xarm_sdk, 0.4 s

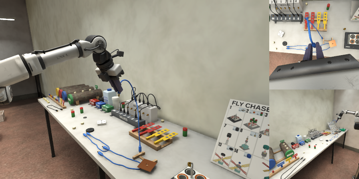R 672 -351 339, 47 13 -87, 26 -96 0, 13. Base. Camera 264 -1000 504, 60 77 -22, 79 -62 -4
arm.set_servo_cartesian([672.0, -351.2, 338.6, 179.9, -29.3, 15.3])
arm.set_gripper_position(101)
base.move(0.0, 0.0, 0.0)

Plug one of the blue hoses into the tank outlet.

arm.set_servo_cartesian([668.5, -349.6, 395.0, 179.7, -42.4, 2.8])
arm.set_gripper_position(0)
base.move(0.2, -0.1, 0.0)
